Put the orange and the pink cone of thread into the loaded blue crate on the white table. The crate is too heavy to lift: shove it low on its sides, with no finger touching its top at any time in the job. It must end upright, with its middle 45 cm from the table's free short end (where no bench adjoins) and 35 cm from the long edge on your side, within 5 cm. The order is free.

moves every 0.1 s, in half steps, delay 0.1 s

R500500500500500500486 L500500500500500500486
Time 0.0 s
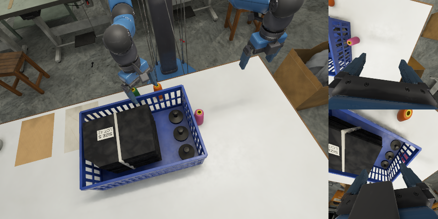C563 R464639336512598486567502574094e443613416 L570637361500600500597500524094e552603435

R501498508494492501500 L494498497497494504500
R502496516484478502500 L485498494491486509500
R503496527477464505500 L475498489486476516500
R503494537471452508500 L466496485485468522500
R503492541468446512500 L460496483487462524500
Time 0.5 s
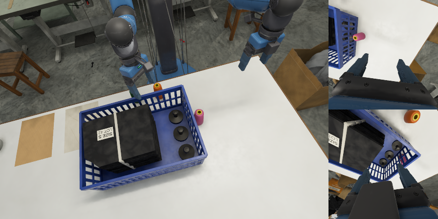C563 R465638340513596476550515585080e442619421 L566637359491599492592511537080e552605436

R500494542468446516500 L458496480488460527500
R502494543469448518500 L458498480490458529500
R502494543473448523500 L458496480494458529500
R502494543474448527500 L458496480498458528500
R502496545476448529500 L458496480502458529500
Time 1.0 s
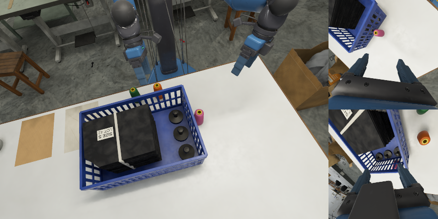C563 R466636352515588455498545589080e440631439 L554636353473593477565536567080e552609439

R502494547478448531500 L458496482506460531500
R502494547480448532500 L458496482508460529500
R502496547483448534500 L460496483512460528500
R502496547485450536500 L460496485514462528500
R502494549487450539500 L462496485518462529500
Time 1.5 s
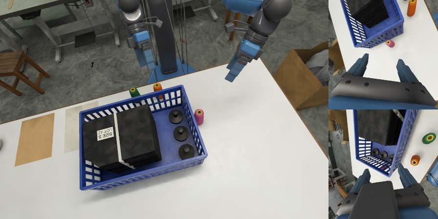C563 R466635365513583445442551564080e439638453 L542635348458586471523541588080e550610439

R502496549489450539500 L464496485520464529500
R502496549491450539500 L464496485523466527500
R501496551493450541500 L464496485525466525500
R501496551495450542500 L466496485527466524500
R499498550499452540500 L469496488529470522500
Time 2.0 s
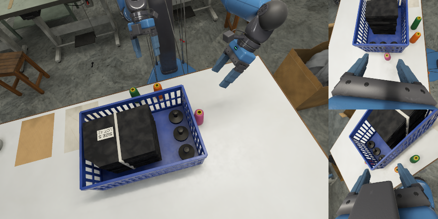C563 R467633379509581443406525521080e437641464 L532634344446580473482521596080e548607436

R500498544499458536500 L475496491524476519500
R502498534500468528500 L483498494518482515500
R501498520500480516500 L488498496511488509500
hold
R500500502
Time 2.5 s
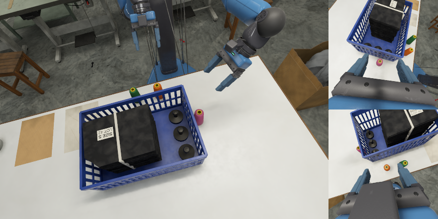C563 R467633388505583444400500491080e436642469 L527634342440576477463500593080e548602433

hold
hold
R500502500 L500502500
R500512500e503512496 L500512500e500510498
R500524500e503524496 L500524500e500524498
R500532500e503534496 L500534500e500534500
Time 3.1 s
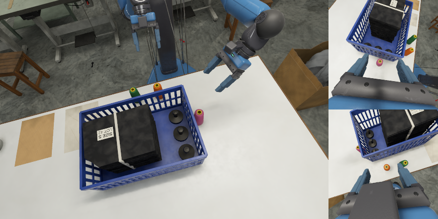C563 R467635388505583444400501491080e436643470 L527636342440576477464500593080e548603433

R500540500e500538500 L500540500e500538500
R500552500e497542506 L500550500e500542502
R500550500e497542506 L500550500e500542500
R500542502e500540500 L500542502e500540500
R500538502e502540498 L500538502e500540500
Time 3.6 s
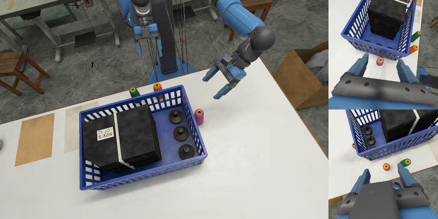C563 R467648388505583444400501491080e435654471 L527648342440576477464500593080e548614433

R500540500e502540498 L500540502e500540500
R500540500e500540498 L500542500e500540500
R500540500e500540498 L500540500e500540500
R500538500e503540496 L500536500e500538498
R500538502e503540496 L500536500e500540498
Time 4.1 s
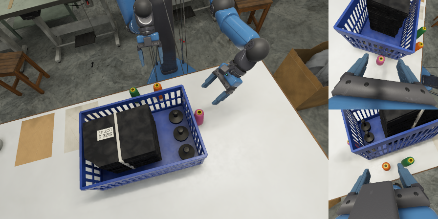C563 R467659388505583444400501491080e435665471 L527660342440576477464500593080e548626433

R500542502e500542498 L500542502e500542500
R500544500e500542500 L500544502e500542500
R500542500e500540498 L500542500e500540500
R500538500e502540498 L500538500e500538498
R500536500e503540496 L500536500e500538500
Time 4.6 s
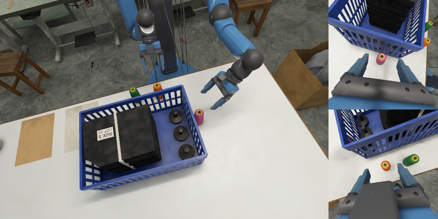C563 R467671388505583444400501491080e435677471 L527671342440576476464500593080e548637433

R500536502e503540496 L500536500e500540500
R500532502e505540493 L500532502e500540498
R500524500e505532491 L500524502e500532498
R500512500e503518492 L500512500e500516498
Re500504498
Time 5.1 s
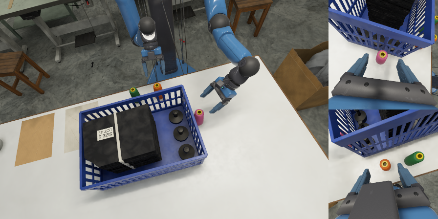C563 R467679388505583444400501491080e436687469 L527680342440576477464500593080e548648433

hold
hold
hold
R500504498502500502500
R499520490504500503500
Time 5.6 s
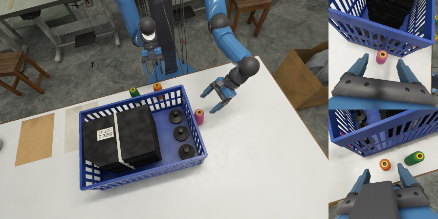C563 R467679388505583444400500491080e436688469 L527680342440576476464500593080e548649433

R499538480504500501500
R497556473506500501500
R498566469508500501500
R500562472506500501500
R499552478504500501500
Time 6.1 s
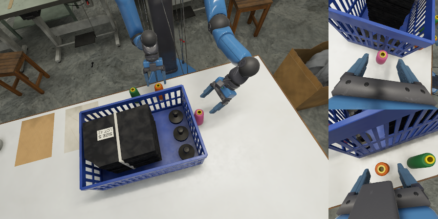C563 R467693381504586449400500491080e435688470 L527680342440576476464500593080e548649433

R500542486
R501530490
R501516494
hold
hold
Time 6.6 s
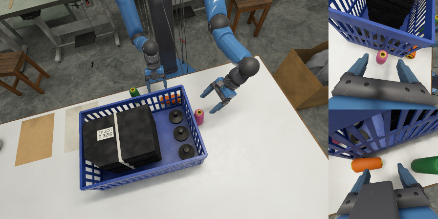C563 R467701378504587450400499491080e434688471 L527680342440576476464500593080e548649433

hold
R502492500501506492490
R502486500502512484500
R504490499501518478500
R506494497501520474500
R504498497504522472500
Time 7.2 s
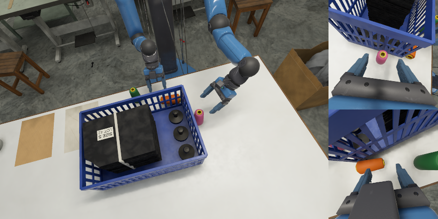C563 R468699378510586450401513502070e434688471 L527680342440576476464500593080e548649433

R504500497506522471500
R506502497506522471500
R506502499508522471500
R506500499510522473500
R504500497510522473500
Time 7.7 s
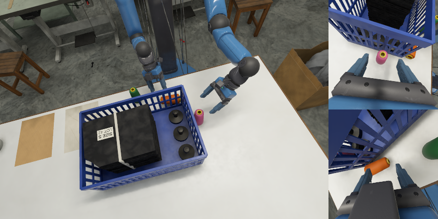C563 R469700377523585452411538524070e433688471 L527680342440576476464500593080e548649433

R504500497512522473500
R504502499514522474500
R504500499516520474500
R504500499517520476500
R504498499517520476500
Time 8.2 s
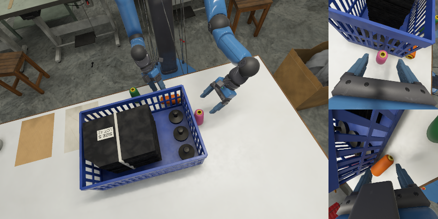C563 R470700376535583457430554547070e432688470 L527680342440576476464500593080e548649433

R504498499519520476500
R504498501521520479500
R502498500521520479500
R502500500523520479500
R502500498525520481500
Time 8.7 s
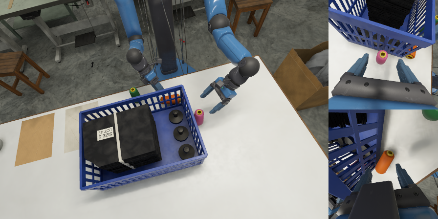C563 R471700376546582465454555570070e432688467 L527680342440576476464500593080e548649433

R502498498524518483500
R502500498525518481500
R500500500527520481500
R500498500526520483500
R500498500526518485500
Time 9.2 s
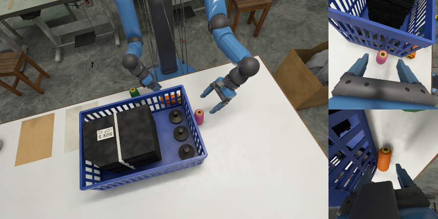C563 R472699375554580476478541588070e432687462 L527680342440576476464500593080e548649433

R500500500528516486500
R498500498528518486500
R498500500530518488500
R500498500530516488500
R498498500528514488500
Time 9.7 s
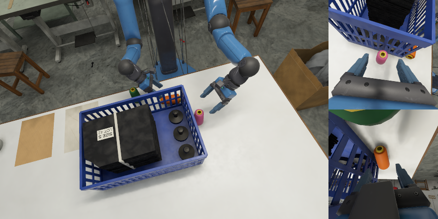C563 R472699375562578488498517599070e431685456 L527680342440576476464500593080e548649433

R498500500523512491500
R498498500517508494500
R500498500508504497500
hold
R500500502
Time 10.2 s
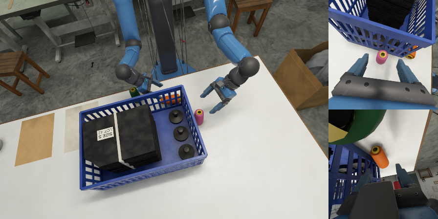C563 R471699375566575495507500600070e430684452 L527680342440576476464500593080e548649433

hold
hold
hold
R505516495
R511534489502496500500
R513542492
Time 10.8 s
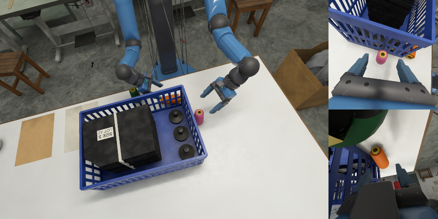C563 R472701375566575495507500600070e430684453 L527680342440576476464500593080e548649433

R513542494500498500500
R513542496
R512542498
R510536499
R508530501500498502500
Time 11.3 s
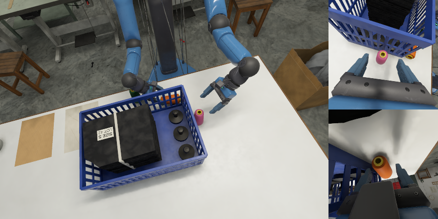C563 R475713373566575498504499600070e431684453 L527680342440576476464500593080e548649433

R506524501
R504518501
R502508500
hold
hold
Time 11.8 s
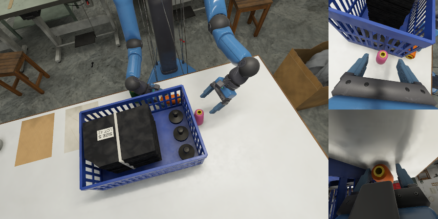C563 R477719373566575498503499600070e432684453 L527680342440576476464500593080e548649433

R500500500500500500460
R500500500500500500460
R500500500500500500460
hold
R500498502500500500460
R500498502500500500490
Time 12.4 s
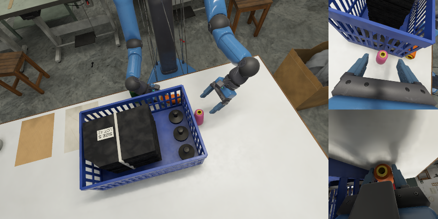C563 R477719373566575498503499600048e432684453 L527680342440576476464500593080e548649433

R500496502500500500490
R499484508500500500490
R498466518
R496448528
R498436532500500498500
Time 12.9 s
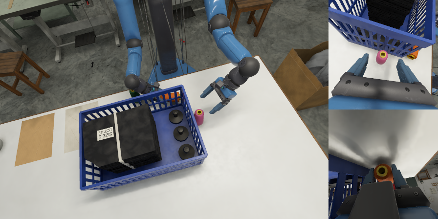C563 R477715375565576498504500600048e431685454 L527680342440576476464500593080e548649433

R500424534
R502418534
R502430529
R502450518
R501472508
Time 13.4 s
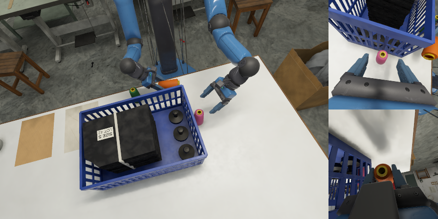C563 R476696383566575498504500600048e431686457 L527680342440576476464500593080e548649433

hold
hold
hold
R504474501494500497500
R510450499488500496500
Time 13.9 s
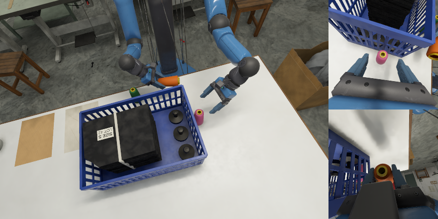C563 R476693384566575498504499600048e431685456 L527680342440576476464500593080e548649433

R519442496480498495500
R527444491473498492500
R530450490467498492500
R530458490465498491500
R528464488465498493500
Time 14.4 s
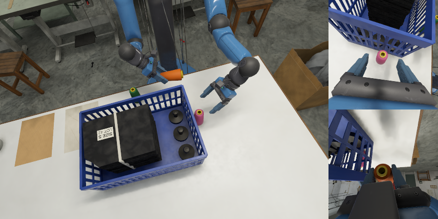C563 R482679383570570483503520598048e433685456 L527680342440576476464500593080e548649433

R528466486464496497500
R524466483464496499500
R523466479466498502500
R520464474467498506500
R514462470466496512500
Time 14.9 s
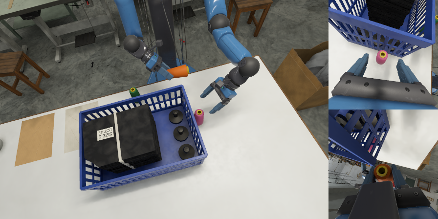C563 R489669378571560463501552586048e434686459 L527680342440576476464500593080e548649433

R505460464470494516500
R497458459475494521500
R492460455480494526500
R488462452484494530500
R484466452486494532500
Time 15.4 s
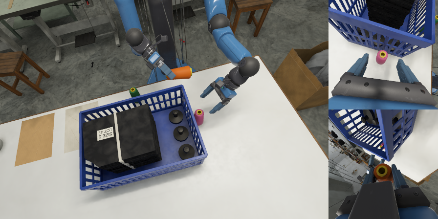C563 R490659367563560452485571569048e439682448 L527680342440576476464500593080e548649433

R482470449488494533500
R481474447490494533500
R481478447492492533500
R485484446490492531500
R489490444488492531500
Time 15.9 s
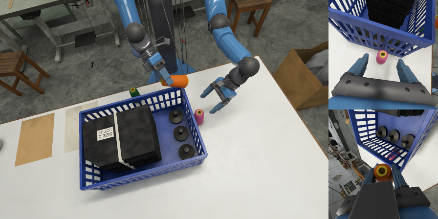C563 R486651353545573448457569559048e445671430 L527680342440576476464500593080e548649433

R491496444488490531500
R495500443486490530500
R498506441484490530500
R500510441484488530500
R502512442484488530500
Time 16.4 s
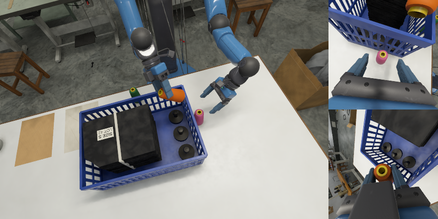C563 R484651336528577442433558546048e449664422 L527680342440576476464500593080e548649433

R502512442486490530500
R502512442488490531500
R502510442488488531500
R499510443490488531500
R499510443492490531500
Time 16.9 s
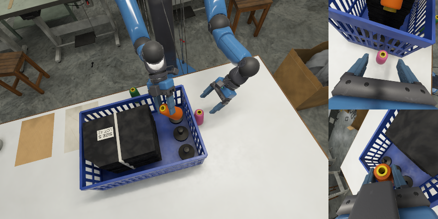C563 R484655319512576435413540531048e454658418 L527680342440576476464500593080e548649433

R499510443494490533500
R497514445496490534500
R497524447496492532500
R498536451498492530500
R498544466499494522500
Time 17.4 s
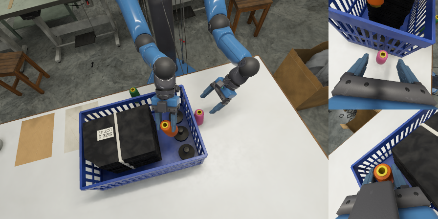C563 R483659304494573432403511521048e458648411 L527680342440576476464500593080e548649433

R498544482499496510500
R501528494
R500508500500500500500
R500498502
hold
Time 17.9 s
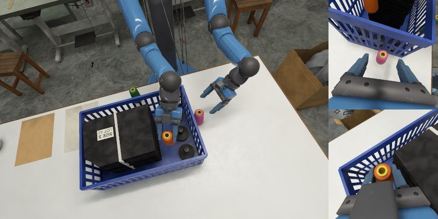C563 R483668298488572432402501518048e460645410 L527680342440576476464500593080e548649433

R500504502 L498502500500500498500
R500522502 L490518497503500494500
R500548502500500502500 L481536493506500489500
R500572502 L471554488506500485500
R500586502 L468562486506500483500
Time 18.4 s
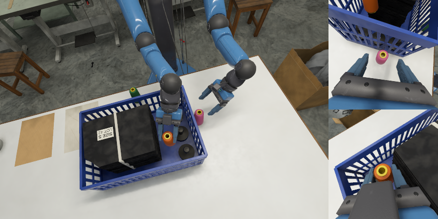C563 R483673299488572432402500518048e459646411 L525684341444580478464500593080e546648432

R498582502 L471558488506500487500
R500570502 L475548489503500490500
R500554502 L481536491501500494500
R500542502 L486526496501500496500
R500530502 L494514499
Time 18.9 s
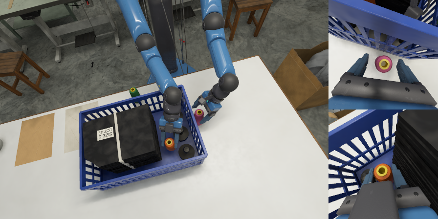C563 R483694299487572432402500518048e459649412 L517699337452586482464499593080e540641428

R500522502
R500510502
R500508502
hold
hold
